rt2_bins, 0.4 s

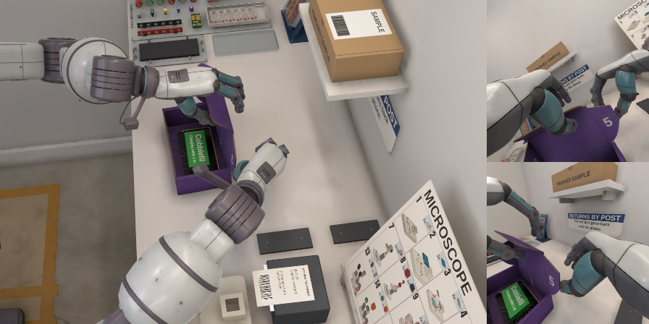R 890 -4 131, -10 63 -77, 86 44 25, 39, tips 21 28 154, 30 87 154, 5 88 154. L 841 80 210, 53 3 -85, -84 -7 -53, 43, tips 22 -26 154, 30 -90 154, 6 -89 155. Base. Camera 759 -731 1132, 9 59 -81, 99 -15 0

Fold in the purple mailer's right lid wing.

0 128 128 128 128 128 128 172 128 128 128 128 128 128 128 128 128 128 128 128 128 128 128 191 128 121 128 128 134 129 127 135 128 128 128 128
